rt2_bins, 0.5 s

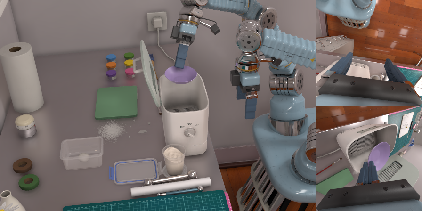R 524 93 972, 31 54 -78, -2 83 56, 5. L 349 258 908, 0 0 -100, 0 100 0, 94. Camera 668 1432 1719, -4 -83 -55, -99 9 -6

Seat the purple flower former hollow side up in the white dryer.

0 126 147 102 92 131 123 243 128 128 128 128 128 128 0
